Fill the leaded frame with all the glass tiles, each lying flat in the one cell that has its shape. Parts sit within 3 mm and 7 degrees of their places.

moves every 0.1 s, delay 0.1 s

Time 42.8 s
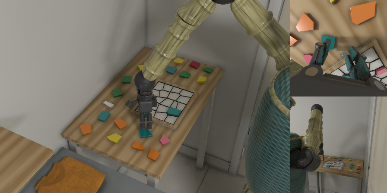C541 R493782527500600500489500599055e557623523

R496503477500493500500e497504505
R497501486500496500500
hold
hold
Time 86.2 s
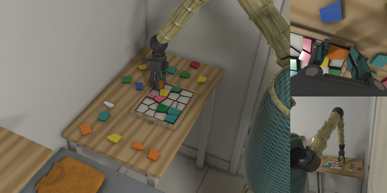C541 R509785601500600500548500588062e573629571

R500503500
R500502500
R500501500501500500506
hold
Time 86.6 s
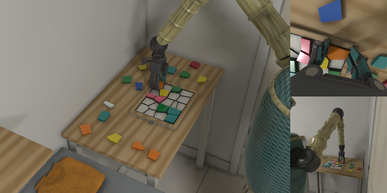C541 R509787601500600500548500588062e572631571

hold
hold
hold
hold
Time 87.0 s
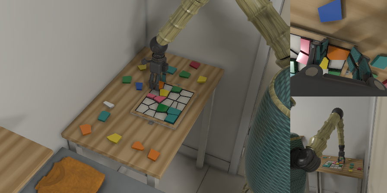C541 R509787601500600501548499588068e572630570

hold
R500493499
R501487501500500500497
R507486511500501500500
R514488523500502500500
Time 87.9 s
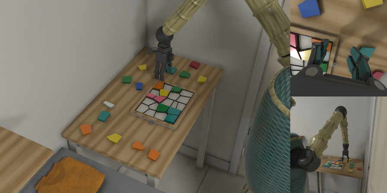C541 R518781616500600500552500585065e582628578

R524506539500504499500
R517505529500503499500
R508502515501502500500
hold
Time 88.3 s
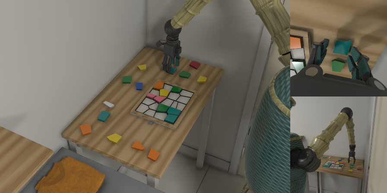C541 R529783633500600499558501581065e589632588

hold
hold
R500500500
hold
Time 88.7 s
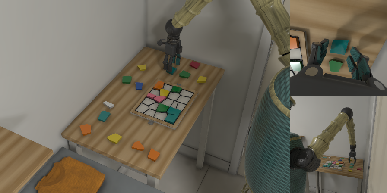C541 R529783634500600500559500581065e589632588

hold
hold
hold
R500505500
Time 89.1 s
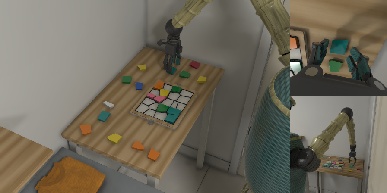C541 R529783634500600500559500581065e589632588

R500510499
R500511499
R500509500
R500506500
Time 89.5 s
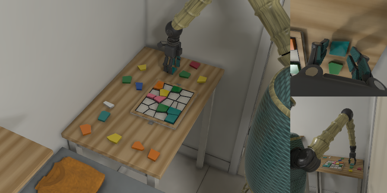C541 R529787634500600500559500581065e588634589

hold
R500500499
R500499499500500500486
hold
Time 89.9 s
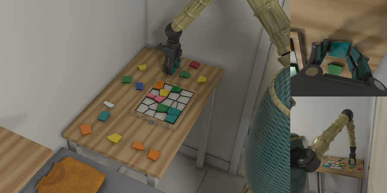C541 R529789634500600500559500581065e587635590

R500500500
hold
hold
hold
R500491500
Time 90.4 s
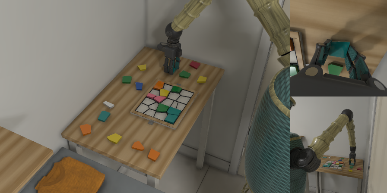C541 R529788634500600500559500581053e587635590

R500483498500501500500
R502481489500507500500
R504483477500515500500
R505486463500525500500
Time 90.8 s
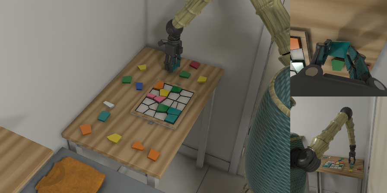C541 R530782631500600499565500576053e589631587

R507490451500534500500
R509494443500539499500
R510497438500543499500
R511501436500546500500
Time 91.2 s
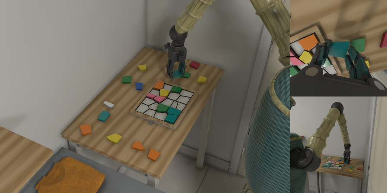C541 R534779609500600500595500532053e582620568

R511504437500545500500
R510505442499541500500
R508505449499536500500
R506504460499528500500
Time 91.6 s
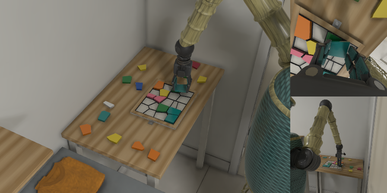C541 R538780583500600500594500467053e572615543

R504503472499520500500
R502502485499510500500
hold
R500500500499500500500
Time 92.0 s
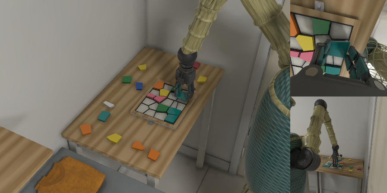C541 R540782573500600500583500444053e569614531

R500499500
hold
hold
hold
R500504499500499500500
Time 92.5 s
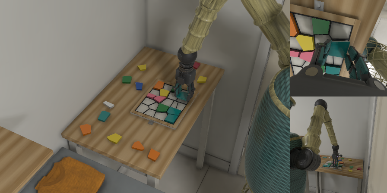C541 R540781573500600499583499444053e569614532

R500508499
R500509499500499500500
R499508500
R500506500
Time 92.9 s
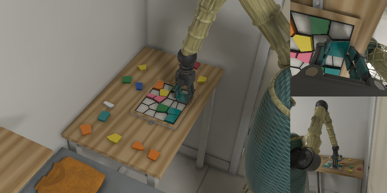C541 R540784572500600499584499445053e568616534

R500503499
R500501499
R500501499500500500506
hold
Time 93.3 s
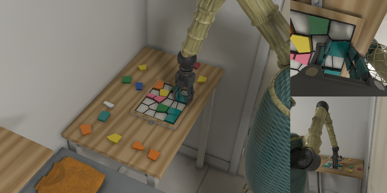C541 R540786572500600499584499446053e567617535

R500500500
hold
hold
hold
R500493500
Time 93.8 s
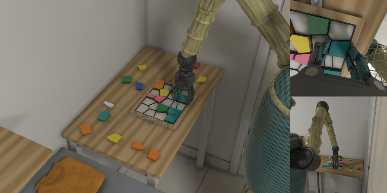C541 R540786572500600499584499446059e567617536

R501487501500500500496
R507486508500499500500
R514488519500498500500
R522493532500497500500
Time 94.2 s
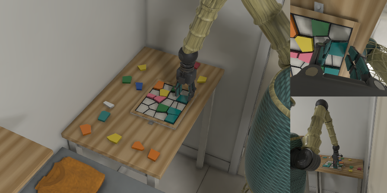C541 R542781575500600500585500447055e569614534

R528497542500496499500
R533500547500496499500
R535503549500495500500e525502547
R534506548500495500500e525505546
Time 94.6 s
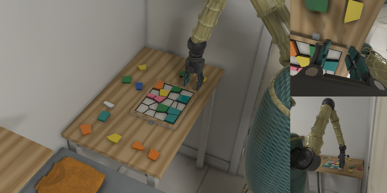C541 R555780594501600499588499452055e577613548

R531507545501496500500e520507538
R524505535501497499500e514506527
R517502523501498499500e510504518
R508501512e504502508
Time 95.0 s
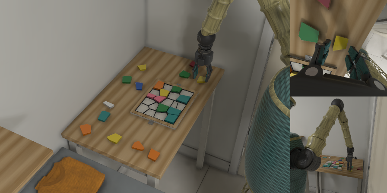C541 R567783611501600499590499457055e588615566

Re499501501
R500500500
hold
hold
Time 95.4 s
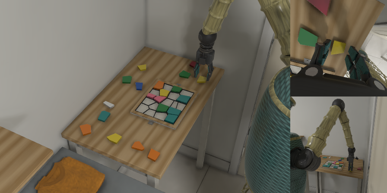C541 R568783613501600499590499457055e589616568

R500504500
R500509500
R500510500
R500508500
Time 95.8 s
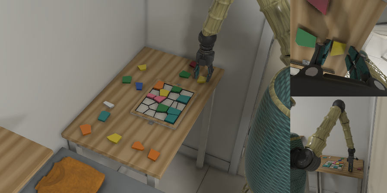C541 R569786613501600499590499457055e588617570

R500505500
hold
hold
R500500499500500500486
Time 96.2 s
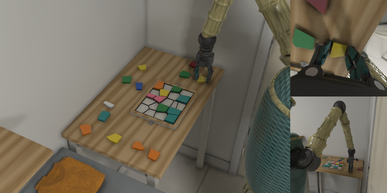C541 R568788614501600499590499457055e587619571

hold
hold
hold
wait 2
R500491500
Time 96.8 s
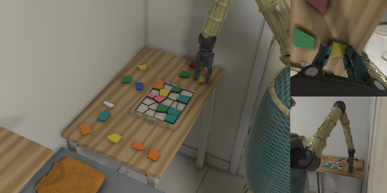C541 R568788613501600499590499457042e587619571

R498483499500499500500
R491480496500494500500
R483483492500488500500
R472488488500481500500
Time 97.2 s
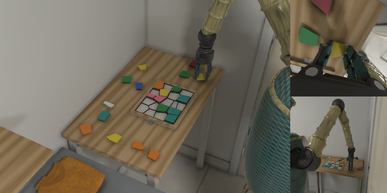C541 R567782613501600499592499461042e589615567

R462491484500474500500
R454493481500468500500
R448495478500465500500
R445499477500462501500
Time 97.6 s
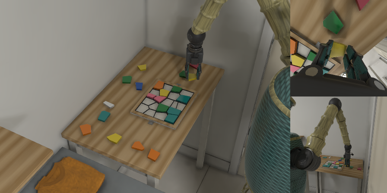C541 R551778606501600500600499498042e585614561

R443502476500461501500
R444504477499462500500
R447505477499463500500
R452505480500467501500
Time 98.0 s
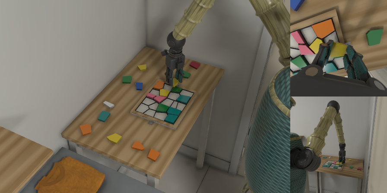C541 R527778596501600500585499553042e578618559

R459504483500472501500
R469503486499478501500
R479503491499485501500
R490502496500492501500
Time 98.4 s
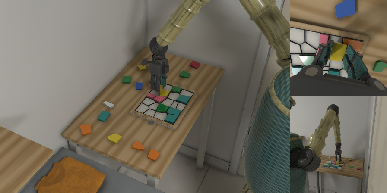C541 R508780588501600500553499585042e572624561

R497500498
hold
hold
hold
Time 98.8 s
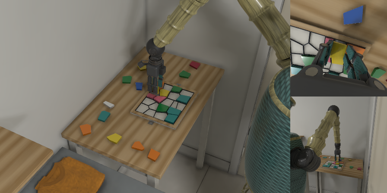C541 R506781587501600500547500588042e571625561

hold
hold
R500503500
R500506501
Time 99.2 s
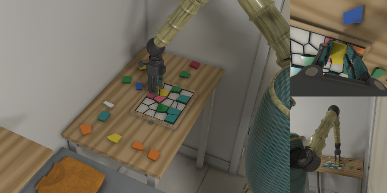C541 R506781587500600500547500588042e571625561

R500507501
R500506500
R501505500
R500503500
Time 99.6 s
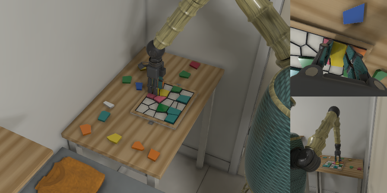C541 R506784587500600500547500588042e569627562

hold
R500500499500500500506
hold
hold
